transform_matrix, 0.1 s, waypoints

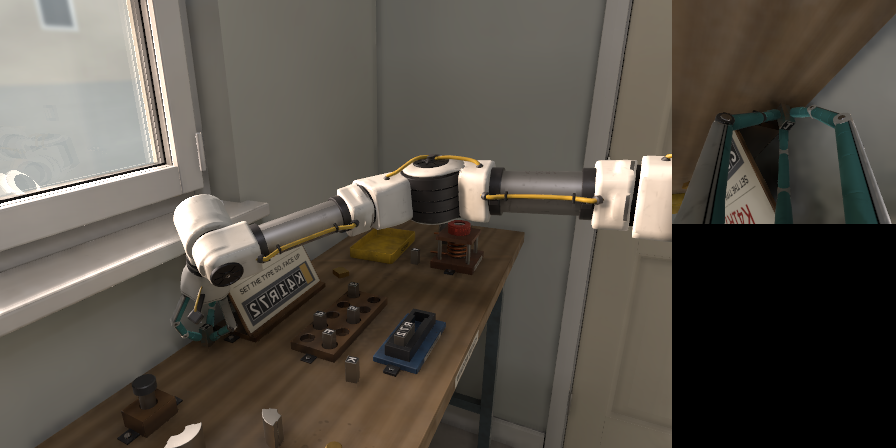R 822 -21 29, 39 -25 -89, 92 9 38, 19, tips 0 -12 199, 15 8 200, -16 9 200. Base. Camera 211 502 499, 48 -81 -32, -87 -50 -4
matrix: 0.016 0.920 0.392 0.822 0.964 0.090 -0.250 -0.021 -0.265 0.382 -0.886 0.029; gripper: 0.019; thumb: 0.000 -0.012 0.199; index: 0.015 0.008 0.200; middle: -0.016 0.009 0.200
base: 0.000 0.000 0.000

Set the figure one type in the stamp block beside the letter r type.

matrix: 0.026 0.920 0.390 0.822 0.964 0.080 -0.254 -0.021 -0.265 0.383 -0.885 0.029; gripper: 0.001; thumb: 0.000 -0.004 0.196; index: 0.000 0.000 0.194; middle: 0.001 0.000 0.193
base: 0.000 -0.001 0.000
